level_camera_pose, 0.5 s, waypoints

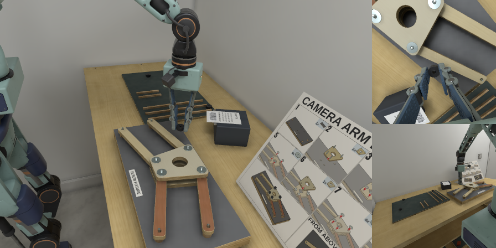R 5 425 676, 0 100 1, -98 -1 20, 23. Base. Camera 541, 3 53 85, 100 -5 0
R501606419500600501402499520023 B500500500

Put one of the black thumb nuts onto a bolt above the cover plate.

R514607392500600500402500521015
